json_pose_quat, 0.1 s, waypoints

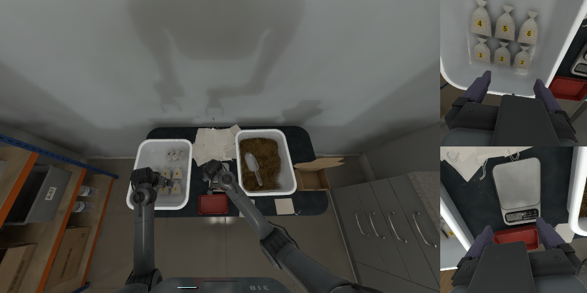R 390 30 127, 0 0 -100, 0 -100 0, 94. L 348 309 168, 0 0 -100, 0 -100 0, 94. Base. Head 0 66. Camera 219 0 962, 41 0 -91, 0 -100 0
{"right": {"position": [0.390, 0.030, 0.127], "rotation": [0.000, 1.000, 0.000, 0.000], "gripper": 0.094}, "left": {"position": [0.348, 0.309, 0.168], "rotation": [0.000, 1.000, 0.002, 0.000], "gripper": 0.094}, "base": [0.000, 0.000, 0.000], "head": [-0.001, 1.151]}

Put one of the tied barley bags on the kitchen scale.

{"right": {"position": [0.391, 0.030, 0.127]}, "left": {"position": [0.363, 0.292, 0.144], "rotation": [0.000, 1.000, 0.000, 0.000], "gripper": 0.054}, "head": [0.002, 1.151]}
